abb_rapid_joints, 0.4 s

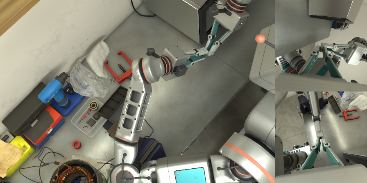R joints 127 32 -83 116 -83 73 -15, 430 30 224, 8 59 -80, 99 -12 1, 7. L joints 99 49 -60 116 -73 81 -141, 437 68 236, -15 -80 -58, -7 -57 82, 15. Torso joints 206. Camera 14 547 1387, 39 -18 -90, -71 -68 -17
T_ROB_R: MoveAbsJ [126.5,31.9,-82.6,116.2,-83.5,72.9,-14.9], vmax, fine, tool0;
T_ROB_R: g_MoveTo 7.4;
T_ROB_L: MoveAbsJ [98.6,49.2,-60.0,115.7,-72.8,80.9,-140.9], vmax, fine, tool0;
T_ROB_L: g_MoveTo 15.0;
Set_torso [206.4];

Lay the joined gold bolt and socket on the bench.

T_ROB_R: MoveAbsJ [126.4,31.8,-82.5,116.2,-83.5,72.6,-14.8], vmax, fine, tool0;
T_ROB_R: g_MoveTo 0.0;
T_ROB_L: MoveAbsJ [98.6,49.1,-60.1,115.8,-72.9,80.6,-140.7], vmax, fine, tool0;
T_ROB_L: g_MoveTo 40.2;
